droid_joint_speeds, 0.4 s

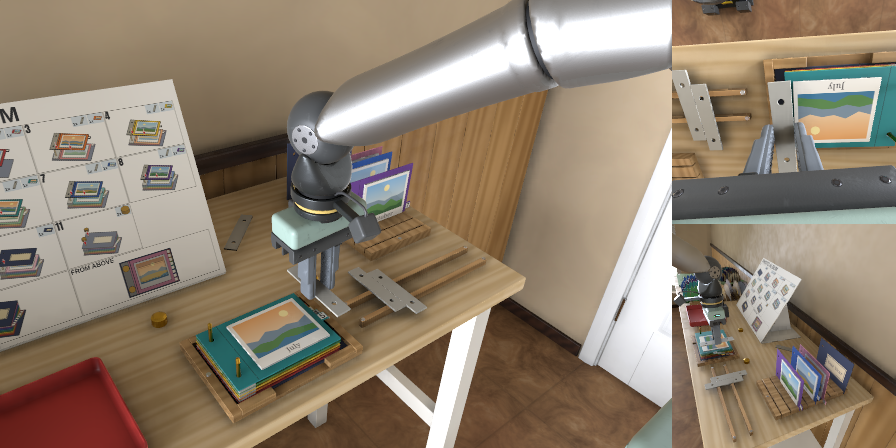R joints -61 40 -34 90 21 56 20, 498 334 83, 4 -4 -100, -2 100 -5, 21. Torso joints 449. Camera 51 685 536, 65 -54 -53, -61 -79 6

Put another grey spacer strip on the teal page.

[-0.15, 0.35, -0.01, -0.67, 0.06, 0.34, 0.41, 0.84, 0.000]
